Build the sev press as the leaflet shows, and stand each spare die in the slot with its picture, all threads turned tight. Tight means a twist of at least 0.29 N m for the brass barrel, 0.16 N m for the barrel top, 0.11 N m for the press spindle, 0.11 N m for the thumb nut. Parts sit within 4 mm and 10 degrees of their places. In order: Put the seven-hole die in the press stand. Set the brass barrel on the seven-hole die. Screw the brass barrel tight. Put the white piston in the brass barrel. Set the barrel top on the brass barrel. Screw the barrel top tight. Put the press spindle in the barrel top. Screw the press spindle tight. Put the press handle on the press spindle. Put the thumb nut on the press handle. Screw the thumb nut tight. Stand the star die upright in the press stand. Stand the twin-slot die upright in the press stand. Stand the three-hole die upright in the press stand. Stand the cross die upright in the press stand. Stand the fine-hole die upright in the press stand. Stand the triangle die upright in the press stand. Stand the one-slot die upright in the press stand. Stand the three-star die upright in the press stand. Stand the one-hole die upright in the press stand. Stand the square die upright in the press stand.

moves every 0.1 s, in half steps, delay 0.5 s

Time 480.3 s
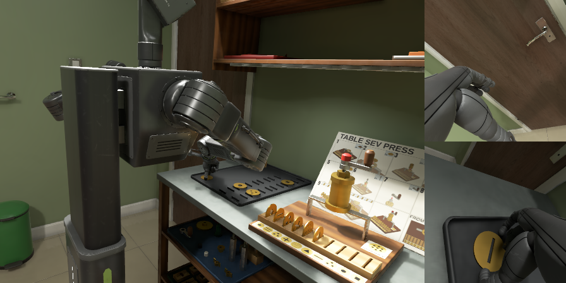C514 R500613545499600498517502599036t512506595i512573595m505537562r492534556l482533550e534557457 L414536600516594530456534417081t513510603i518411604m503410605r489410602l476412586e360537513

Rm500500497r500500497
Rt500504499i501495499l501500498
Rt500505499m500500497r500500498l501500498
Rt500506499i501494499r500500498
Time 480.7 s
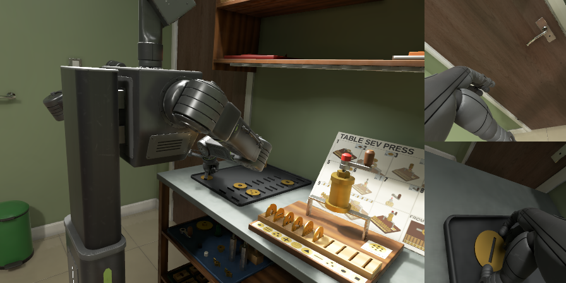C514 R500614544499600497517503599031t513510591i513569591m505537562r492534556l482533550e534557457 L414536601516594530456534417081t513510603i518411604m503410605r489410602l476412586e360537513

Rt500508498i501492499m500500497r500500498l500500498
hold
Ri501491499m500500497r500500498l500500498
R500498498
R500496498m500500498r500500498l500501498
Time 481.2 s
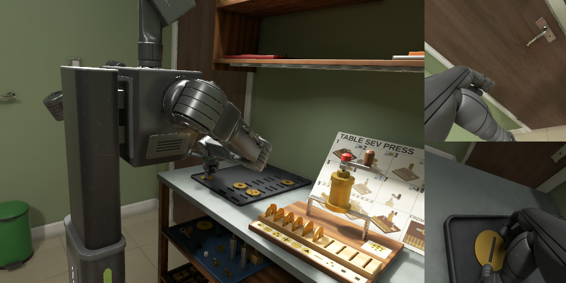C514 R500614544499600497517503599030t513510591i513569591m505537558r492534552l483533547e534557457 L414536601516594530456534417081t513510603i518411604m503410605r489410602l476412586e360537513

R500492498
R500486498
R500476498m500501499r499501499l500501499
R500470498
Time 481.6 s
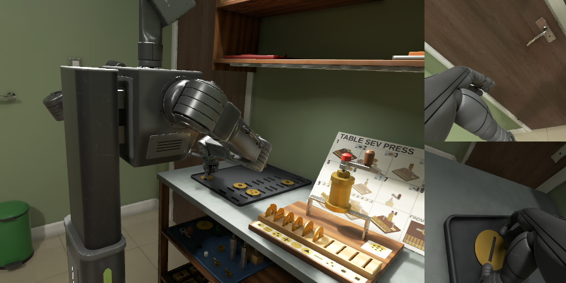C514 R500613544499600497517503599030t514511592i513569591m505537555r492534550l482533545e534557457 L414535600516594530456534417081t513510603i518411604m503410605r489410602l476412586e360537513

R500470496
R500474496
Rt499507498r500501499l500501500
hold
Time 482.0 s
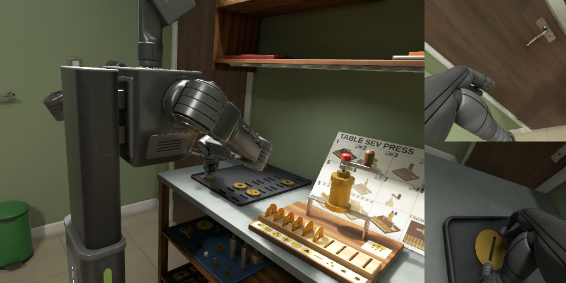C514 R500612545499600497517503598029t514511592i513570592m505537554r492534549l482534544e534557457 L414536601516594530456534417081t513510603i518411604m503410605r489410602l476412586e360537513

R500496498
hold
hold
hold
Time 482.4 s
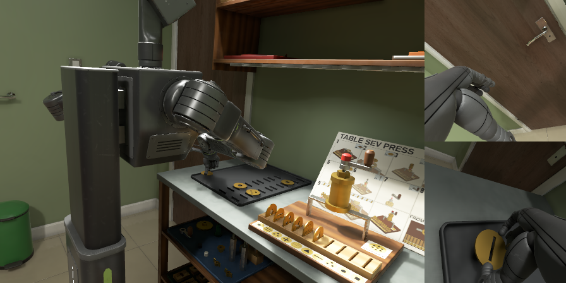C514 R500608544499600497517503598030t514511591i513570592m505538553r491535548l482534543e535555457 L414536601516594530456534417081t513510603i518411604m503410605r489410602l476412586e360537513

R507496485500496500500
R515494470500492500500
R531492445502484500500
R545492421502476500500
R560494394502466500500
R568496377502460500500
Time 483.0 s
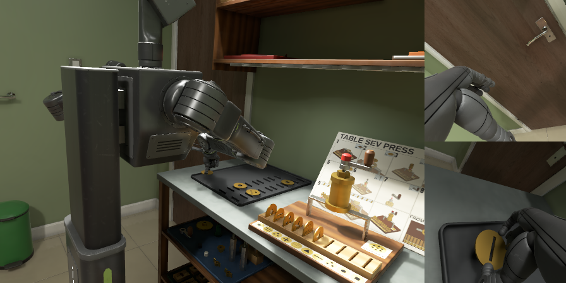C514 R500607544499600497517503598030t513511591i513570592m505538553r491535547l482535543e535555458 L414536601516594530456534417081t513510603i518411604m503410605r489410602l476412586e360537513

R568502375502458500500e589476381
R561504388502462500500e572472391
R546506413502472500500e550474417
R532506439500480502500
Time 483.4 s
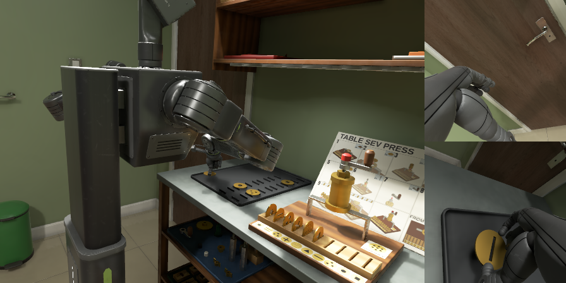C514 R504606538500600498510502600030t513511591i513570592m505538553r491535547l482535543e543555451 L414536601516594530456534417081t513510603i518411604m503410605r489410602l476412586e360537513

R517504464
hold
R501500494500498500500
hold
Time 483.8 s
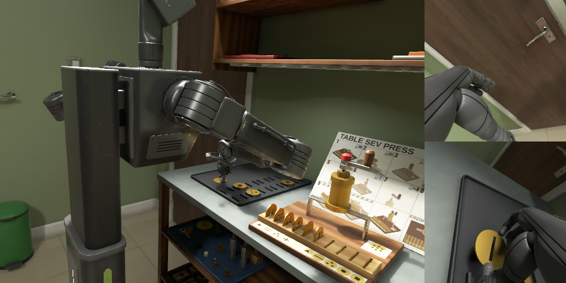C514 R515607518501600500487500599030t513511591i513570592m505538553r491535547l482535543e557553432 L414535600516594530456534417081t513510603i518411604m503410605r489410602l476412586e360537513

hold
hold
R502504496
R502508496
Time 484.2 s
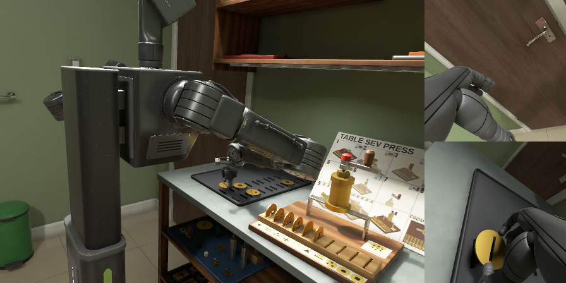C514 R519607511500600500479500598030t513511591i513570592m505538553r491535547l482535543e561550424 L414536601516594530456534417081t513510603i518411604m503410605r489410602l476412586e360537513

R502516496
R500518498
R500516498
R498512498
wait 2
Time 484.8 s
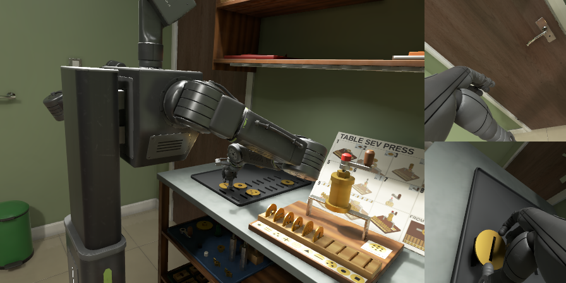C514 R519608511500600500478500598030t513511591i513570592m505538553r491535547l482535543e561550424 L414536601516594530456534417081t513510603i518411604m503410605r489410602l476412586e360537513

hold
Rt500505499i501492498
Rt500502500i500497500
Rt500499500i500501501
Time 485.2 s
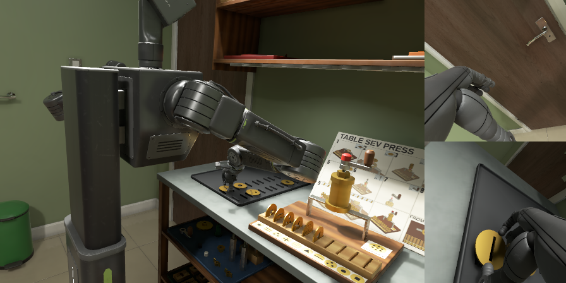C514 R520611511500600500478500598030t513511591i513570592m505538553r491535547l482535543e561552424 L414536601516594530456534417081t513510603i518411604m503410605r489410602l476412586e360537513

Rt500499500i500502502
R500492498t500498500i500503503
R500482498t500497502i500503504
R500466498t500494505i500505506m500500501r500500501l500499501
R500456496t500492508i500505506m500499504r500498503l500500502
R500458496t500494506i500503503m500500505r500499505l500499503
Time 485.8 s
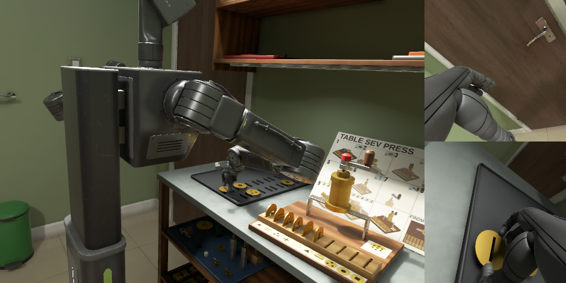C514 R519611511500600500478500598030t513511592i513570592m505538553r491535547l482535543e561552424 L414536601516594530456534417081t513510603i518411604m503410605r489410602l476412586e360537513

R502466498m500500505r500499503l501498503
R500478498m500500505r500500502l501498504
Rm500499504r500500502
Rl500500503
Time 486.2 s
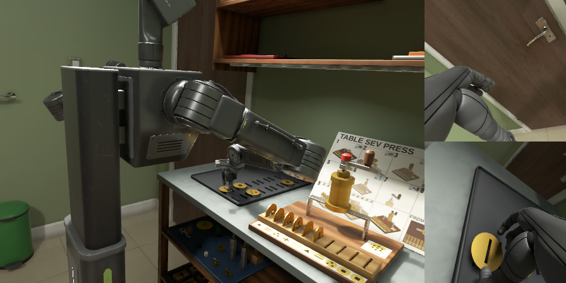C514 R519608511500600500478500598038t513506595i512576599m505538554r491535548l481535543e561551424 L414536601516594530456534417081t513510603i518411604m503410605r489410602l476412586e360537513

Rr500500502
Rr500500502
hold
Ri500501501
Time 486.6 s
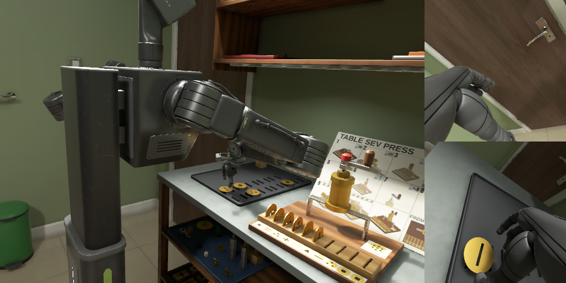C514 R519603511500600500478500598043t513501600i512577600m505537560r492534552l482533548e562548424 L414536601516594530456534417081t513510603i518411604m503410605r489410602l476412586e360537513

Rt500497502i500504502
Rt501493504i500507504
Rt501491503i500507503
Rt502491501i500506501
Rt499495500
Ri501502500
hold
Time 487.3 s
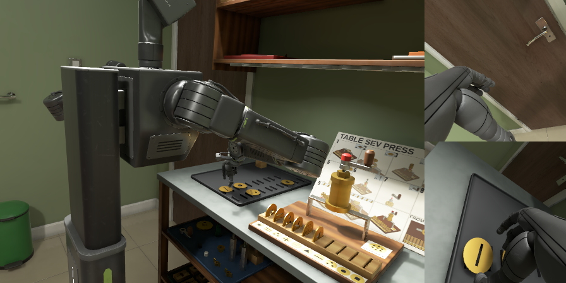C514 R519603511500600500478500598045t513500600i512579602m505536562r492534555l482533550e562548424 L414536601516594530456534417081t513510603i518411604m503410605r489410602l476412586e360537513

hold
R498498496501496492500t500510501i500495501
R498496496504492483500t500512501i499490501
R493494495511484467500t500507501
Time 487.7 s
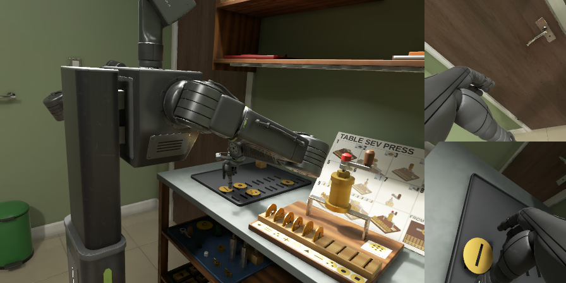C514 R519603511500600500478500598060t513489603i512589604m505536562r492534555l482533550e562548424 L414536601516594530456534417081t513510603i518411604m503410605r489410602l476412586e360537513

R491492495517478452500t500505500i500498499
R487492493524470435500i500498499
R487492491529466427500t500505500i500497500e491506515
R487490491533466428500t500501500i500498500e491508511
R489492491532470435500
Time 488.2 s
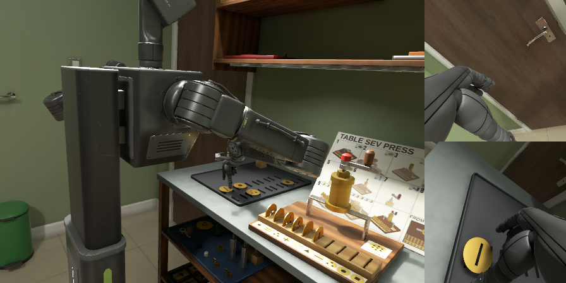C514 R519603511504600501477500597049t513497604i513582606m505536562r492534555l482533550e562548424 L414536601516594530456534417081t513510603i518411604m503410605r489410602l476412586e360537513

R491494493525476451500
R493496495519484466500
R498496496510490481500
R498498496
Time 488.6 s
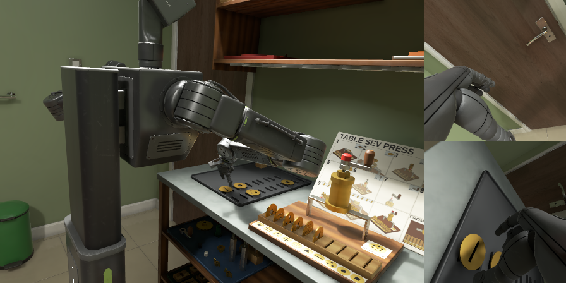C514 R519601510534593515462499592041t513503604i512577605m505536562r492534555l482533550e562549426 L414536601516594530456534417081t513510603i518411604m503410605r489410602l476412586e360537513

hold
hold
hold
R500506498
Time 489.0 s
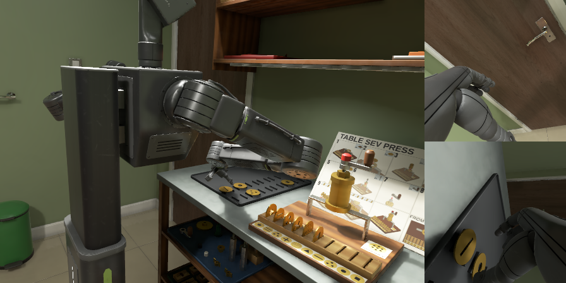C514 R518600510557574536448499585041t513503605i512576605m505536562r492534555l482533550e560551426 L414536600516594530456534417081t513510603i518411604m503410605r489410602l476412586e360537513

R500514498502500500500
R500528498
R500540498
R500544496
R500542496
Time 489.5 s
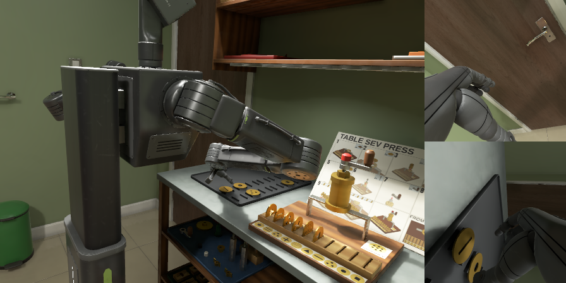C514 R518600510559571538446500584041t513503605i512576605m505536562r492534555l482533550e560551426 L414536601516594530456534417081t513510603i518411604m503410605r489410602l476412586e360537513

R500532496e492512501
R500522498
hold
hold
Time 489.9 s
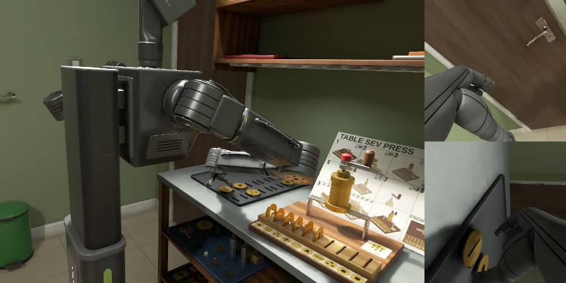C514 R518605510559571539446499584041t513503605i512576605m505536562r492534555l482533550e559553425 L414536601516594530456534417081t513510603i518411604m503410605r489410602l476412586e360537513

hold
hold
Rt500504500i500494500
hold
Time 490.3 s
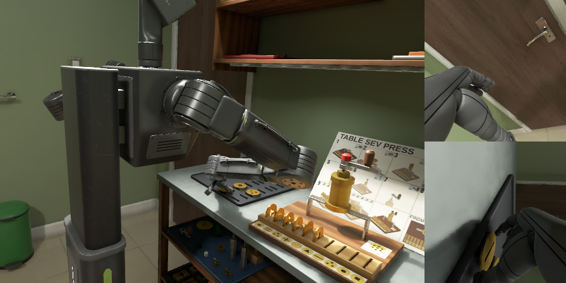C514 R518610510559571539446499584041t513503605i512576605m505536562r492534555l482533550e558556425 L414536601516594530456534417081t513510603i518411604m503410605r489410602l476412586e360537513

R498498496t500504500i500495500
Rt500503500i500495500
Rt500503500i500495500
Rt500502500i500497500
R500500498t500505500i501495500m500500498r500500498l501500498
Rm500500497
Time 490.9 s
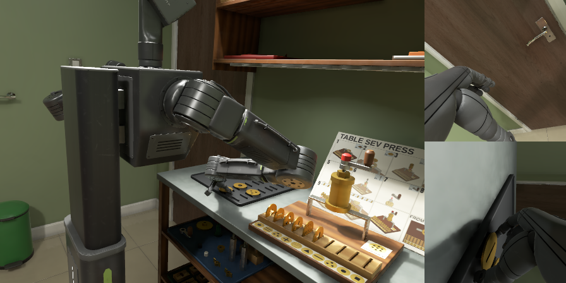C514 R518610510559571539446499584036t513505605i513572605m505536562r492534555l482533550e558556425 L414536601516594530456534417081t513510603i518411604m503410605r489410602l476412586e360537513

Rt500506500i500494500r500500498
Rm500500497r500500498l500500498
Rr500500498
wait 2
R500496498t501510499i501491499m500501499r500501499l500501499
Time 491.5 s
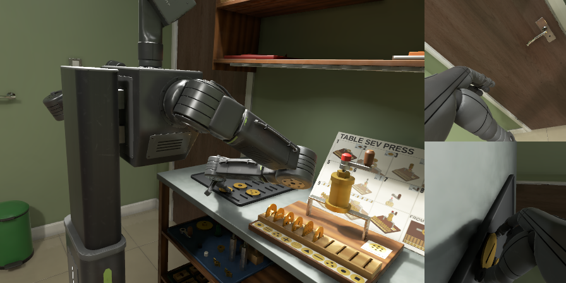C514 R518610510559571539446499584034t513507605i513569605m505536560r492534553l482533548e558556425 L414536601516594530456534417081t513510603i518411604m503410605r489410602l476412586e360537513

R500492498t501512499i501489499m500500498r500501498l500501498
R500482496t501513499i502488499m500500497
R500474496r500500498l500501498
R500470498m500500498r500501498
R500472498m500501498l500501498
hold
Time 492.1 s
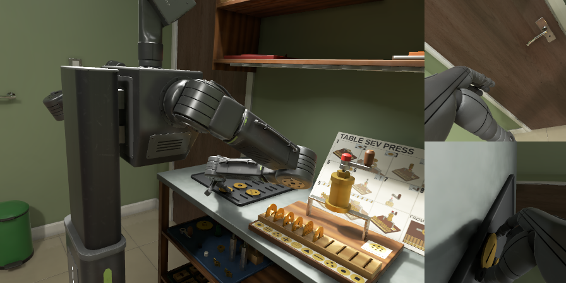C514 R518610510559571539446499584033t513507604i512569605m505537557r492534551l482534546e557556425 L414536601516594530456534417081t513510603i518411604m503410605r489410602l476412586e360537513

hold
hold
hold
R507492487498504504500
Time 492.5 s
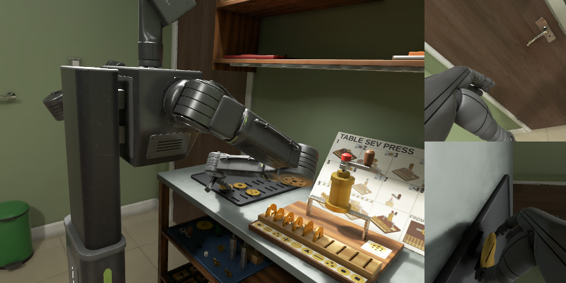C514 R518606510559571539446499584033t513507604i513569605m505537554r492535548l482535544e558555425 L414536601516594530456534417081t513510603i518411604m503410605r489410602l476412586e360537513

R518486474495510511500
R535474450490522521500
R553464427487532533500e534464432
R571452403484542544500e541448400
R583446385483550552500e540436372
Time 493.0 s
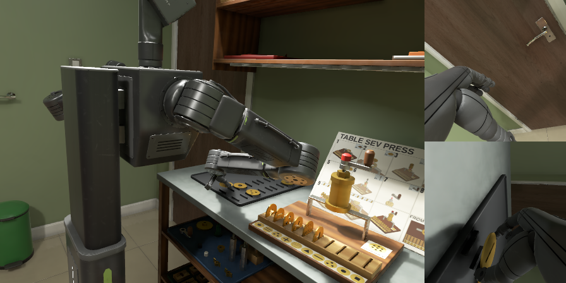C514 R518605510559571539446499584033t513507604i513569605m505538553r492536548l482535543e559554425 L414536601516594530456534417081t513510603i518411604m503410605r489410602l476412586e360537513

R593444377483554558500e528430349
R596446370488556561500e510424332
R596448368492556563500e490420318
R598450366496556563500e466420314
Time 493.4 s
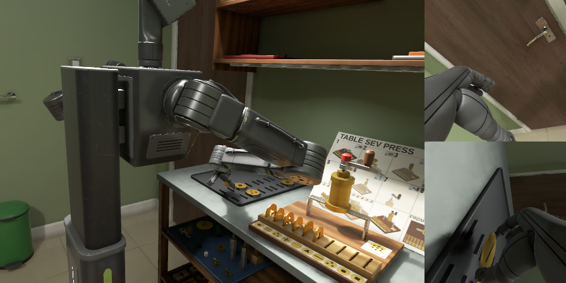C514 R523602504555578530455498589033t513507604i513569605m505538553r492536548l482535543e562551419 L414536601516594530456534417081t513510603i518411604m503410605r489410602l476412586e360537513

R597452364502556564500e440424317
R599452364506556564500e421428327
R599454362514558561500e404436342
R599456362518558561500e394446364
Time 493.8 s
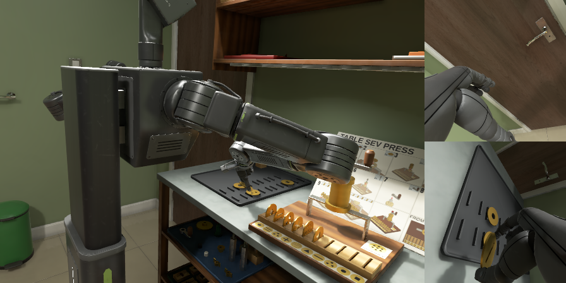C514 R537594484533594509483497599033t513507604i513569605m505538553r492536548l482535543e568540395 L414536600516594530456534417081t513510603i518411604m503410605r489410602l476412586e360537513

R599466360524558558500
R599478360528556558500
R597496360531556553500
R591514365533554549500
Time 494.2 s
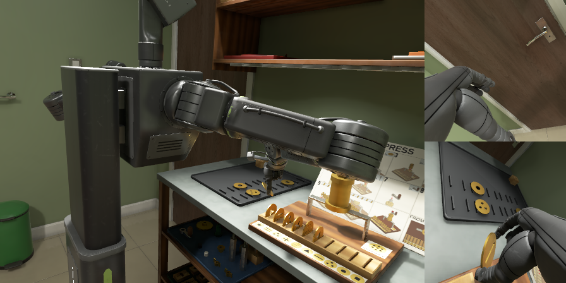C514 R551586462499600503516498599033t513507604i513569605m505538553r492536548l482535543e560527365 L414535600516594530456534417081t513510603i518411604m503410605r489410602l476412586e360537513

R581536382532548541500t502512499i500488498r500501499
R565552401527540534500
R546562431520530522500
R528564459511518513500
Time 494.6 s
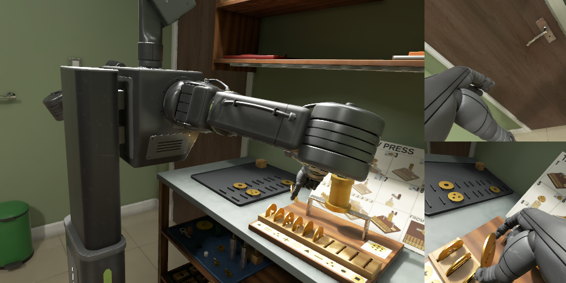C514 R567580439468593519547498588033t513507604i513569605m505538553r492536548l482535543e543519344 L414535600516594530456534417081t513510603i518411604m503410605r489410602l476412586e360537513

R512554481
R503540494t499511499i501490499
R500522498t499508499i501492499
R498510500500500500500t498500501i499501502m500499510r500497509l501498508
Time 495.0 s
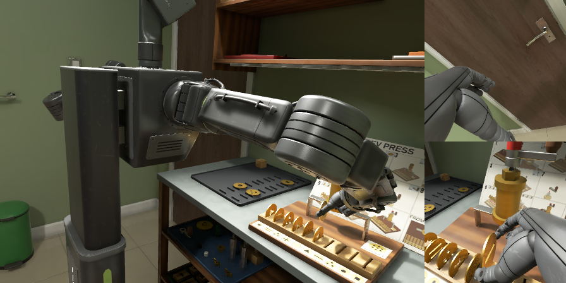C514 R580584419455577546571499571033t514507604i513568605m505538553r492536547l482535543e535518339 L414535600516594530456534417081t513510603i518411604m503410605r489410602l476412586e360537513

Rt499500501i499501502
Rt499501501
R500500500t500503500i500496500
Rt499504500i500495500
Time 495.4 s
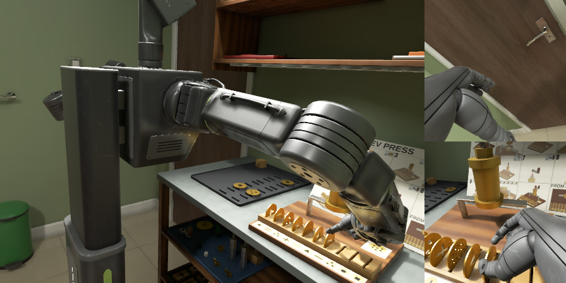C514 R584594414455571553576500565015t515519603i514556604m505538553r492536547l482535543e538521341 L414535600516594530456534417081t513510603i518411604m503410605r489410602l476412586e361537513

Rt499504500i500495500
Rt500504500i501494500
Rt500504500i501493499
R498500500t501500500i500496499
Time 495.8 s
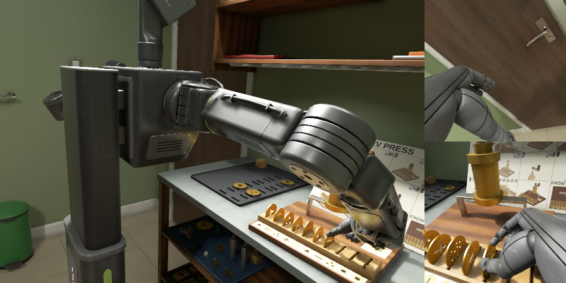C514 R584595414455571553576500565011t513522604i513555605m506536562r492533555l482533550e538522341 L414535600516594530456534417081t513510603i518411604m503410605r489410602l476412586e361537513

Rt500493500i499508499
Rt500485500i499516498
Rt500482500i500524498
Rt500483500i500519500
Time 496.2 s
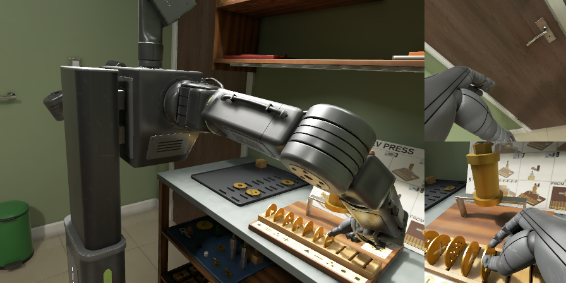C514 R584595414455571553576500565005t512526604i513552606m505537563r492533556l482533550e538522341 L414535600516594530456534417081t513510603i518411604m503410605r489410602l476412586e360537513

R500492500t500488500
R500484498
R500478498
R498476498
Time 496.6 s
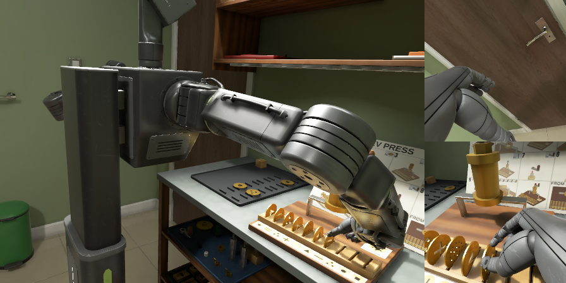C514 R584595414455571553576500565014t513520605i512558605m505537563r492533556l482533550e539522341 L414535600516594530456534417081t513510603i518411604m503410605r489410602l476412586e360537513

R500480500
hold
hold
hold
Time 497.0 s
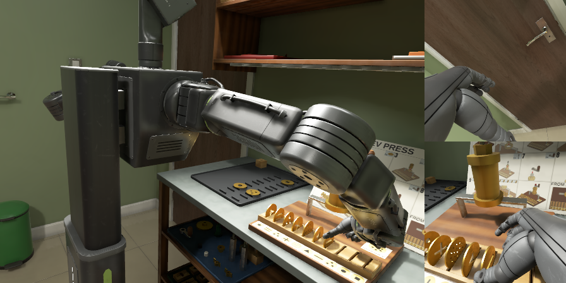C514 R584594414455571553576500565041t512503605i512577605m505537563r492533556l482533550e538521341 L414535600516594530456534417081t513510603i518411604m503410605r489410602l476412586e360537513

hold
hold
R498498500
R496500502
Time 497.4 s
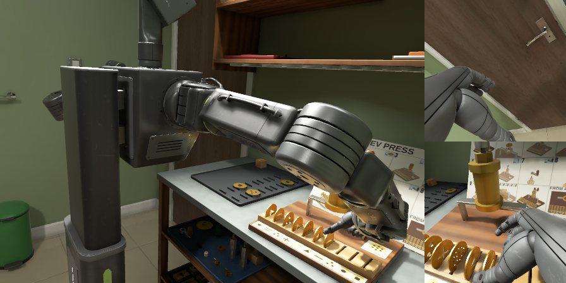C514 R584591414455572553576500565042t513502605i512577605m505537563r492533556l482533550e537521339 L414535600516594530456534417081t513510603i518411604m503410605r489410602l476412586e360537513

hold
R498500502
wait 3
R500490500
R500482498
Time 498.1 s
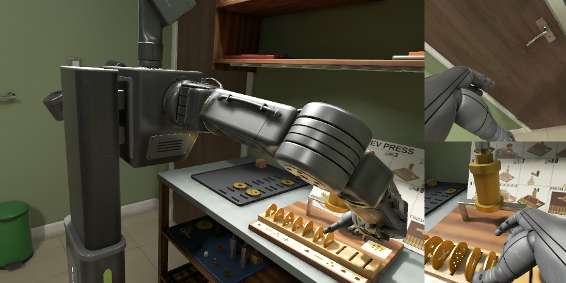C514 R584591415455571553576500565042t513502605i512577605m505537563r492533556l482533550e536521339 L414535600516594530456534417081t513510603i518411604m503410605r489410602l476412586e360537513

R498472498
R498466498
R498466500e483500492
R500472500e485502491
R500482500
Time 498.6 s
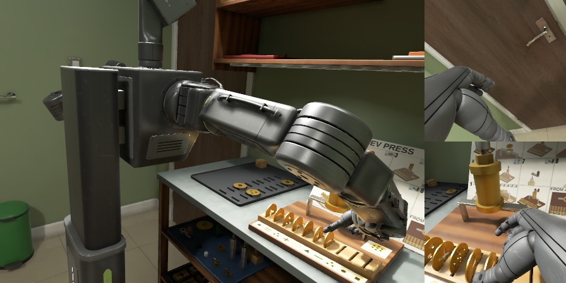C514 R584590415455571553576500565042t513502605i512577605m505537563r492533556l482533550e536521339 L414535600516594530456534417081t513510603i518411604m503410605r489410602l476412586e360537513

hold
hold
hold
hold
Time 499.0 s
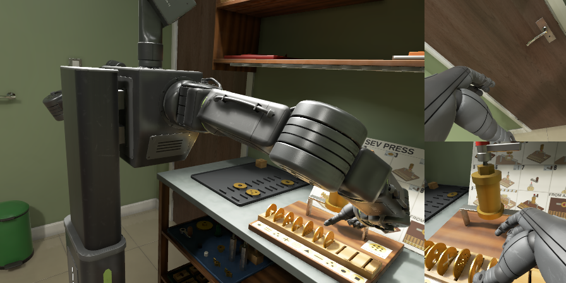C514 R584585415455572553576500565042t513502605i512577605m505537563r492533556l482533550e534520338 L414535600516594530456534417081t513510603i518411604m503410605r489410602l476412586e360537513

R500494500 L500496500
R500482500e500484500 L500484500e500484500
R498466500e500464500 L500466500e500466500
R498448500e498448500 L498446500e500450500
R498436500e498442498 L498434498e500440502
R500432498e496440498 L498432498e500438502
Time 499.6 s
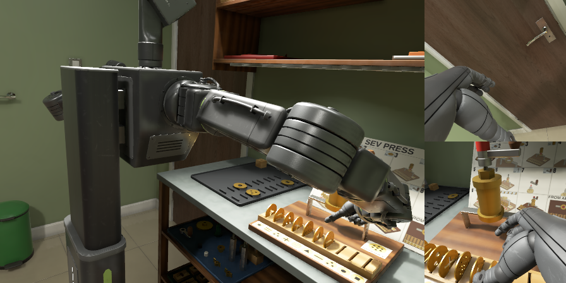C514 R584583415455571553576500565042t513502605i512577605m505537563r492533556l482533550e533520337 L414535600516594530456534417081t513510603i518411604m503410605r489410602l476412586e360537513

R500434498e498440498 L500436498e500438502
R500440500e500442500 L500440500e500442502
R500450500e502444502 L500450500e500446498
R500464500e504454504 L500466500e500458496
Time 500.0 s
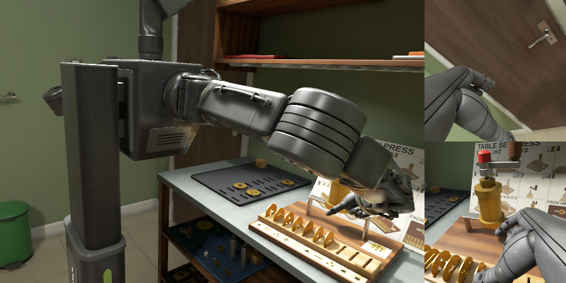C514 R584577415455571553576500565042t513502605i512577605m505537563r492533556l482533550e533516337 L414529600516594530456534417081t513510603i518411604m503410605r489410602l476412586e361533514

R500482500
hold
hold
hold
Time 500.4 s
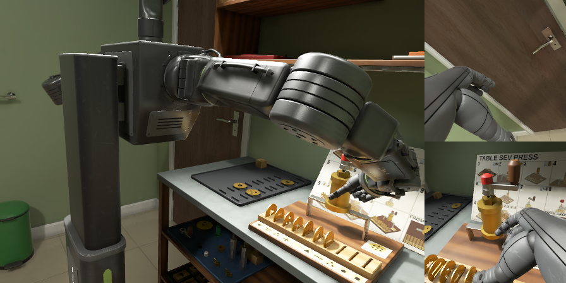C514 R584566415455571553576500565042t513502605i512577605m505537563r492533556l482533550e532506337 L414518600516594530456534417081t513510603i518411604m503410605r489410602l476412586e361523514

R495496511498494496500
R488494525493486491500
R479492552486472481500
R469490577479460474500
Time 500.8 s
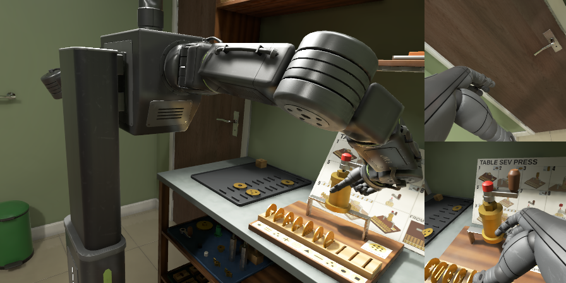C514 R584563415455571553576500565042t513502605i512577605m505537563r492533556l482533550e533500337 L414516600516594530456534417081t513510603i518411604m503410605r489410602l476412586e360517513

R458494605476446462500
R449500621473436454500
R444514630477430448500
R442528630478428444500
R442542628486428441500
